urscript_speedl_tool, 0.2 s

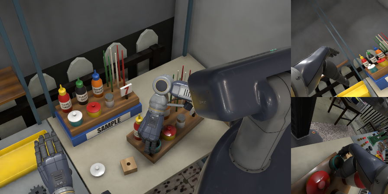R 31 1011 662, -3 100 2, -36 1 -93, 45, tips 15 12 124, 23 71 126, 6 72 125, -10 43 56, -22 42 51. L -255 816 506, -35 50 79, 20 87 -46, 96, tips 15 12 123, 21 -106 124, 4 -106 125, -13 -107 122, -28 -104 102. Base. Camera 1070, 0 75 66, 100 0 0

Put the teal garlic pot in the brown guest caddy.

speedl(in_tool([0.001, -0.004, -0.005, 0.00, 0.00, 0.00]), a=5) # right
rq_move(134) # right
set_thumb([-0.003, -0.069, 0.008]) # right
set_index([0.008, 0.044, 0.008]) # right
set_middle([0.000, 0.036, 0.008]) # right
set_ring([0.000, 0.000, 0.000]) # right
set_little([0.000, 0.000, 0.000]) # right
speedl(in_tool([0.000, 0.000, 0.000, 0.00, 0.00, 0.00]), a=5) # left
rq_move(0) # left
set_thumb([0.000, 0.000, 0.000]) # left
set_index([0.000, 0.000, 0.000]) # left
set_middle([0.000, 0.000, 0.000]) # left
set_ring([0.000, 0.000, 0.000]) # left
set_little([0.000, 0.000, 0.000]) # left
set_base([0.000, 0.000, 0.00])
